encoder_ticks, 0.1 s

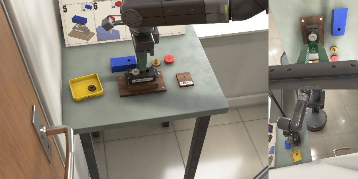R joints 7 53 50 0 77 -23, 704 -143 94, 0 0 -100, 28 -96 0, 22. Torso joints 371. Camera 633 517 739, 9 -65 -75, -99 -12 -2
2127,2654,2612,2049,2924,1787,22,371

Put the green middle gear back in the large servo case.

2126,2656,2613,2049,2921,1787,11,371
